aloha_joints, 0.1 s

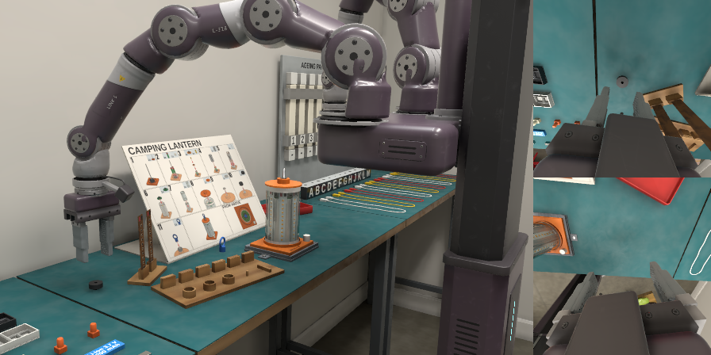R joints 21 15 35 113 0 18 -36, 339 -297 218, -1 0 -100, 27 -96 0, 94. L joints 25 65 21 58 0 36 -29, 507 398 78, 0 0 -100, -7 -100 0, 44. Torso joints 818. Base. Camera -304 978 407, 56 -81 -18, -82 -57 2
[0.440, 1.140, 0.372, 1.005, 0.004, 0.620, -0.513, 0.47, 0.373, 0.261, 0.614, 1.964, -0.008, 0.309, -0.636, 1.00, 0.818, 0.000, 0.000, 0.000]

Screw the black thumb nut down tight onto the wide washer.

[0.440, 1.160, 0.369, 0.992, 0.004, 0.617, -0.513, 0.47, 0.373, 0.261, 0.614, 1.964, -0.008, 0.310, -0.635, 1.00, 0.818, 0.000, 0.000, 0.000]
